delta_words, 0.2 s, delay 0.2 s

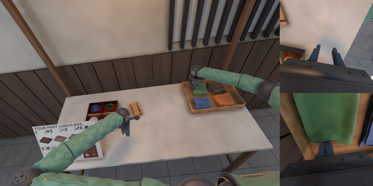R 377 1048 963, 0 100 0, 13 0 -99, 4. L -180 937 495, 0 100 0, 6 0 -100, 39. Base. Camera 1878, -8 74 67, 99 10 0

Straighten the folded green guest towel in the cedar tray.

R away 5 tipaway 0 open 13 L right 0 B500500500
